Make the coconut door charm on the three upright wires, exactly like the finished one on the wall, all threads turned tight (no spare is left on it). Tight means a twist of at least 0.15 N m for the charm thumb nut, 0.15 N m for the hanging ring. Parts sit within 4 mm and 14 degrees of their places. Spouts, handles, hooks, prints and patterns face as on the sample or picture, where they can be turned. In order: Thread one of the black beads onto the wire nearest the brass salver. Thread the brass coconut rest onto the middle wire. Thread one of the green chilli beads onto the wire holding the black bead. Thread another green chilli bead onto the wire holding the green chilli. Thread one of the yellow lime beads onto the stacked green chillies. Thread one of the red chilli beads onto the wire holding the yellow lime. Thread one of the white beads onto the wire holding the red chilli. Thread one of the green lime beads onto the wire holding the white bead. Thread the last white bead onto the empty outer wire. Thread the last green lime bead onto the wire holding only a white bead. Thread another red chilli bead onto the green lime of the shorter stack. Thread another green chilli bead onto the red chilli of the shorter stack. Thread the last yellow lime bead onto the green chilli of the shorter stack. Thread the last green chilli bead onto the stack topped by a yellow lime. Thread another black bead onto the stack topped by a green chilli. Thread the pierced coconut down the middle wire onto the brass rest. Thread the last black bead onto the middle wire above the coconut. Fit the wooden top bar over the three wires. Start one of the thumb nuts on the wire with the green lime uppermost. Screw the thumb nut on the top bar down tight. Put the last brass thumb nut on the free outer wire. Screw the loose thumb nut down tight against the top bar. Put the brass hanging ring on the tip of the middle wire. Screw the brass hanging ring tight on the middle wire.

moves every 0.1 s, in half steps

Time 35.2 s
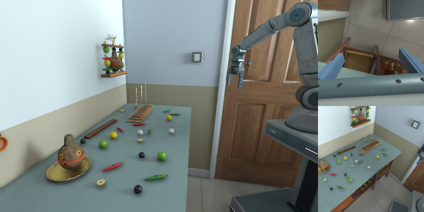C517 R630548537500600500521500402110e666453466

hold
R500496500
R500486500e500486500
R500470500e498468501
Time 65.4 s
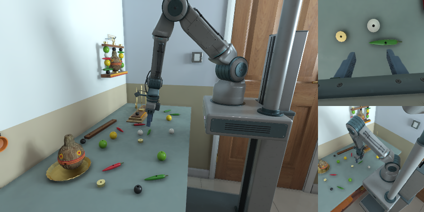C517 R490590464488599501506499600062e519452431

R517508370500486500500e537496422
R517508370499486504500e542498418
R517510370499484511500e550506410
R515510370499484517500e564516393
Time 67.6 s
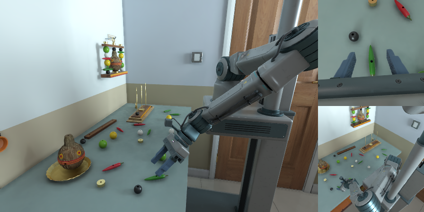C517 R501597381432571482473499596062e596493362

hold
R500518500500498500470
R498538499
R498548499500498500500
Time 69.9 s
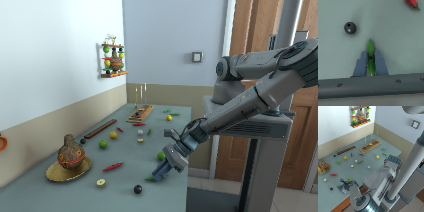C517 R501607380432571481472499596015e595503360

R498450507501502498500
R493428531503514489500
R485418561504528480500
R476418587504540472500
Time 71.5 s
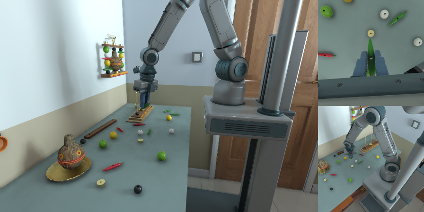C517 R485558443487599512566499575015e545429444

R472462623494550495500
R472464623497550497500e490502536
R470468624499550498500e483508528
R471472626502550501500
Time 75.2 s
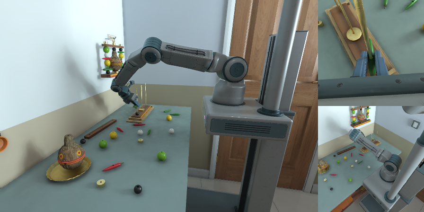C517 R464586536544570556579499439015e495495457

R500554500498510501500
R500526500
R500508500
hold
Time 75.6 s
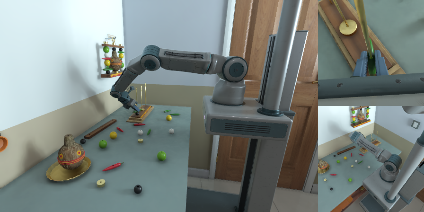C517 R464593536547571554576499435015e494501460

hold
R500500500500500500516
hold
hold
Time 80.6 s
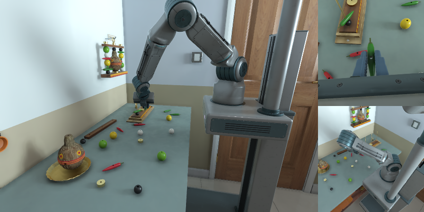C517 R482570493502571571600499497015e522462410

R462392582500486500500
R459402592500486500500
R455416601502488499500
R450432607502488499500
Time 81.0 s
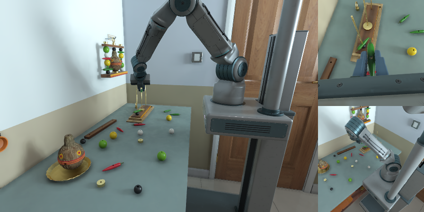C517 R475550509496571570600499506015e525448427

R448458612500486500500
R452486610501486502500
R464514582501490502500
R478530546
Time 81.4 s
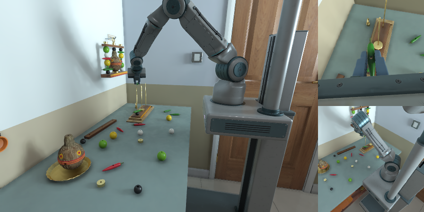C517 R464544534490571570599499515015e519448444

R490524516
R497510503500498500500
hold
hold
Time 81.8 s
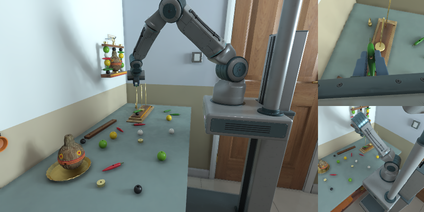C517 R463547536489571570599499517015e517451446

R500500500
hold
R500502500
R500506500
R500510500
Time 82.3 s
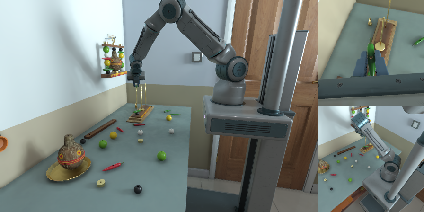C517 R463548536489571570599499517015e516451446

R500512500
R500512500
R500510500
hold
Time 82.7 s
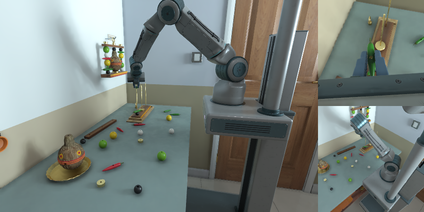C517 R463550536489571570599499517015e515453445

hold
hold
R500518500
R500540500
R500564500
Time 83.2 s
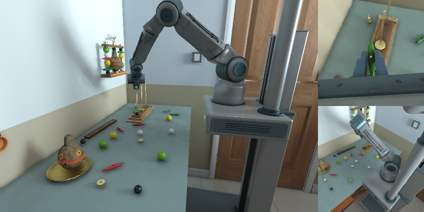C517 R463554536489571570599499517015e513456445

R500582500
R500592500
R500594500
R500592500
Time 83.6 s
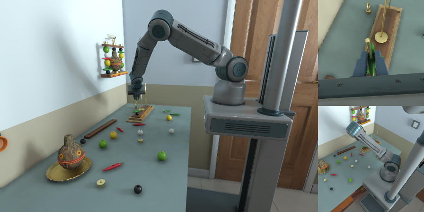C517 R463573537489571570599499516015e504471442

R500586500
R500568500
R502548499
R501524498
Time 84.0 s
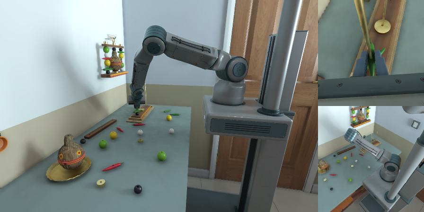C517 R463588537489571570599499516015e499484441

hold
R500498500
hold
R500500500500500500516
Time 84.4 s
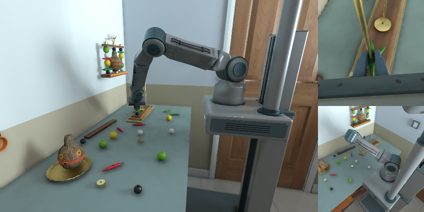C517 R463589536489571570599499517015e498485440

hold
hold
hold
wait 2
R503482482500500500525
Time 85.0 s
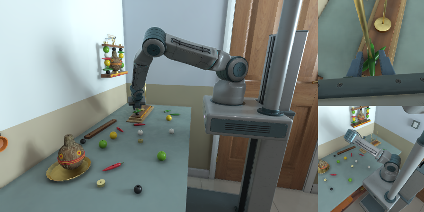C517 R463589536489571570599499517031e498485440

R506464458
R502450424498500501500e531446449
R495450399494502500500e541436448
R477474380487504498500
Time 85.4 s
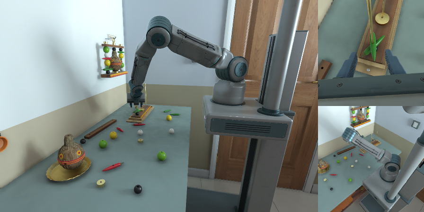C517 R463580522489572568599500516056e505475431

R462502372482506497500
R451522371480506497500
R450532369480506497500
R453538370480504496500
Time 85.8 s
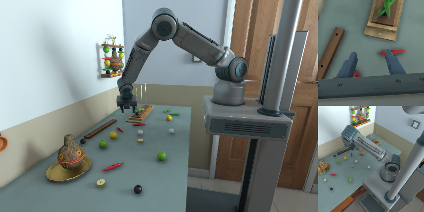C517 R455582498492580560599500513056e508470429

R453542372480504497500
R455546378479506498500
R457546385480504497500e485538492
R467538412485502498500
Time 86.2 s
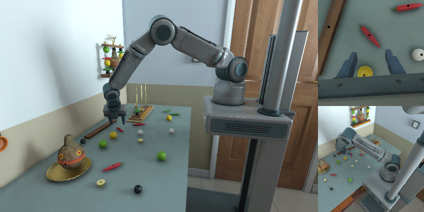C517 R444592468497588547600499509056e505476428

R478528440490502501500
R489514472494502502500
hold
R498500501
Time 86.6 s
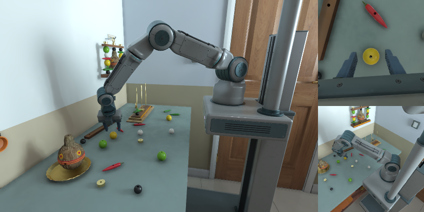C517 R441596459497590543600499508056e504480427

hold
R500502500
R500520500
R499538498
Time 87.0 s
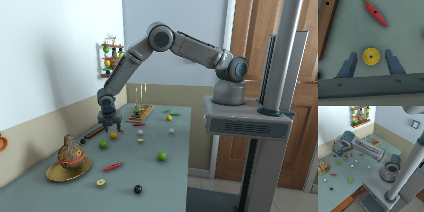C517 R441599459497590543600500508056e503481427

R498546499
R500542500
R501526502
hold
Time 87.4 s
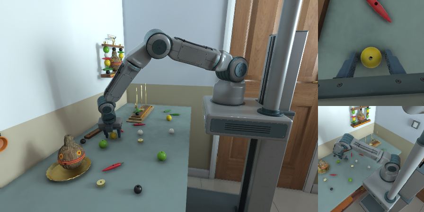C517 R441606459497590543600499508056e501487426

R500500500
hold
R500500500499500498475
hold
R500500500500500500500
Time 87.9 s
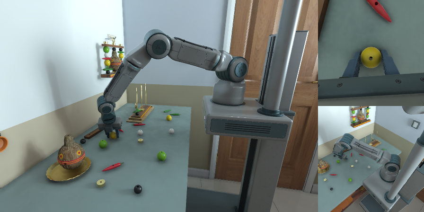C517 R441606459498591542600499508038e501488427

hold
hold
hold
R501474502
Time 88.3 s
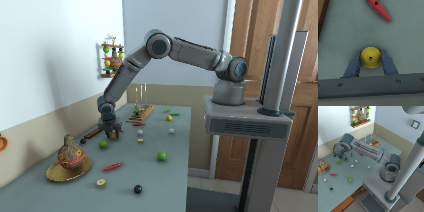C517 R441606459497590542600499508038e501488427

R502446506
R507414523
R514394546
R517384564e535406533
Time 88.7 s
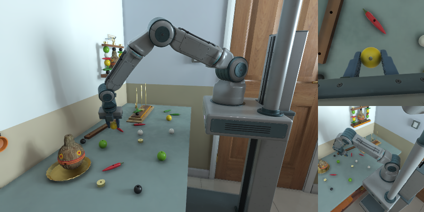C517 R442593462497590543600499508038e505474430

R522386573
R524390580
R525394584
R526400593
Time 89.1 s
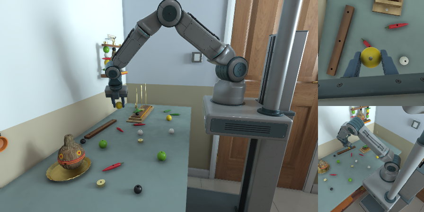C517 R447566481497591542600499508038e514455440

R527408598
R530420608
R532430616e533460555
R534442619e529470556
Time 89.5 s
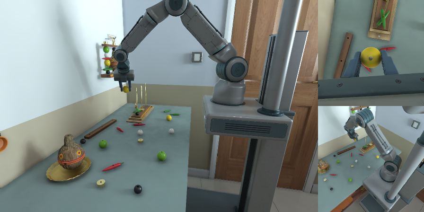C517 R453548503497591542600499508038e522444452

R535456623e524480560
R535480623500500500500e513492563
R532502616e501504560
R525522584
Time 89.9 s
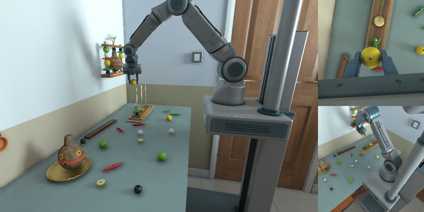C517 R461543529497591542600499508038e525442465

R515530550
R506520521
hold
hold
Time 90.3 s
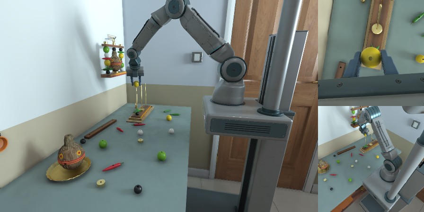C517 R463547536497591542600499508038e524444470

R499500498
hold
hold
R500502500
R500506500
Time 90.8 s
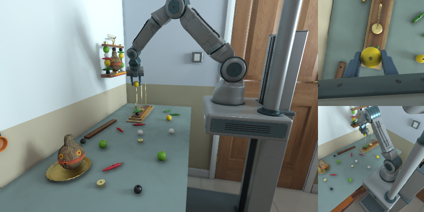C517 R463547536497591542600499508038e524444469

R499510498
R499512498
R500512500
R500510500
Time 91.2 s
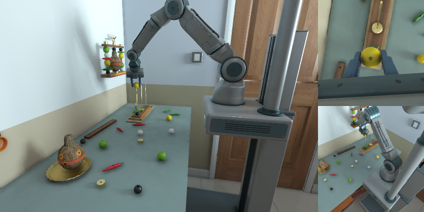C517 R463550536497591542600499508038e523445469

hold
hold
hold
R500522500
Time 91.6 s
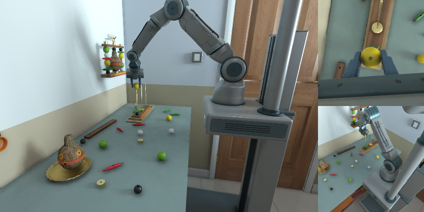C517 R463551536497591542600499508038e523445470

R500550500
R500580500
R500598500
R500608500
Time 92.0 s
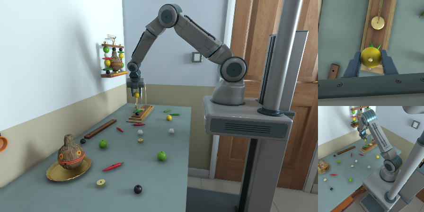C517 R463569536498591542600499508038e516453471

R500606500
R502584499
R502558499
R500528500
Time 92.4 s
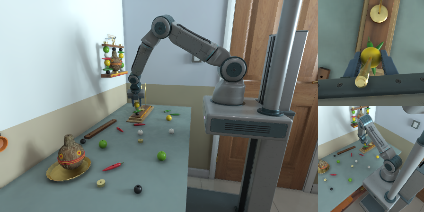C517 R463584536497591542600499508038e508465472

R500510500
R500500500
hold
R500498500500500500516
hold
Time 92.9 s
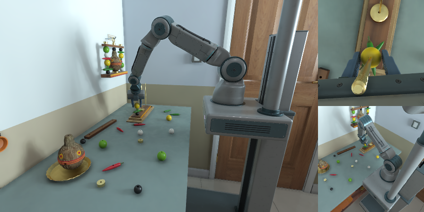C517 R463585536497591542600499508055e508465472

hold
hold
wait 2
R501486483e503488480
R501468462e510474464
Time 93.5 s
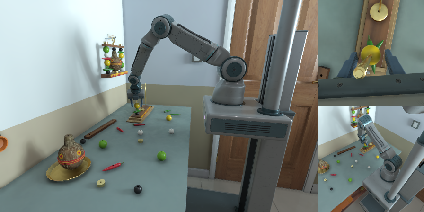C517 R463584535497591542600499508054e508465471

R497454434500494500500e518458449
R490454411500486500500
R469482397500472500500
R450520390500458500500
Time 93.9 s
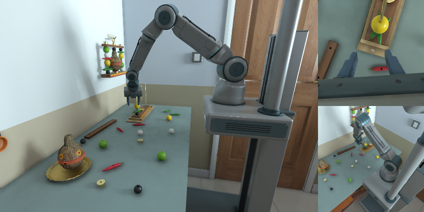C517 R459577514490591541597500523054e511457459

R443548392499452498500
R444558398500450500500
R448564403500450500500
R453566414500454500500
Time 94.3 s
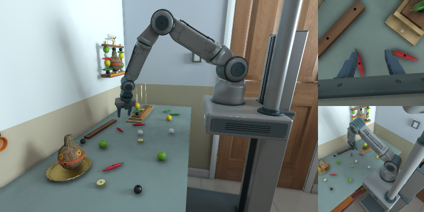C517 R448588495478591536585499553054e507464450

R464556436498464501500
R477540459498476501500
R490520482498488501500
hold
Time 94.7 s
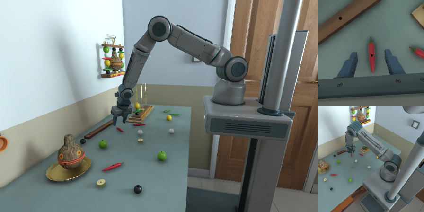C517 R443597485472591531573499569054e503470447

R500498500
hold
R500502500500500500478
R501520502501502502500
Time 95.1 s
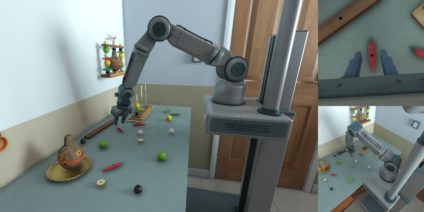C517 R443598485472591530573500569032e503470447

R499538502502504501500
R498546501
R500542500
R501526502
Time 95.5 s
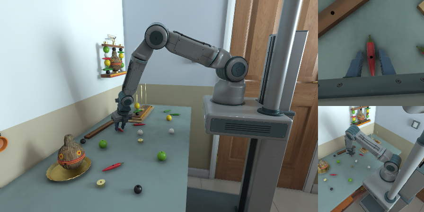C517 R443607485472591532574499567032e500478444

hold
hold
hold
R500500500500500500476
hold
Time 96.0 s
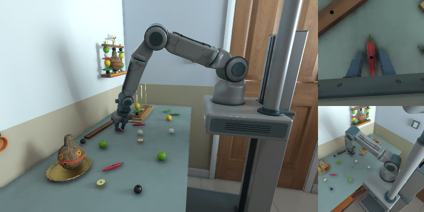C517 R442607485472591532574499567018e500479444

hold
hold
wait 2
R502476501
R503448503500504500500
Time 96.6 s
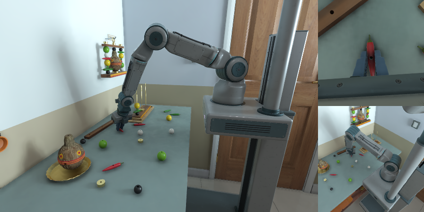C517 R443607485472591532574499567015e500478444

R506416515498516501500
R511394530500528500500e539422518
R518382545499540498500e542424515
R522380552499550498500e543432512
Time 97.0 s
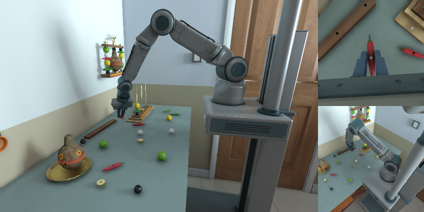C517 R444588489476590535583500556015e508462447

R523382558500554500500
R526384565500554500500
R530390572500554500500
R533398582502556499500
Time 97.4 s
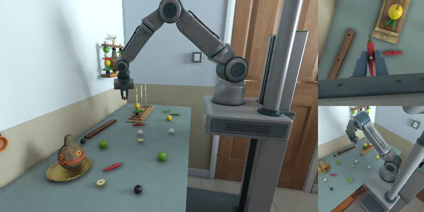C517 R451560504494591542599500515015e516451452

R536412592501556498500
R540426599499554498500
R544456606500554500500
R541486603500550500500
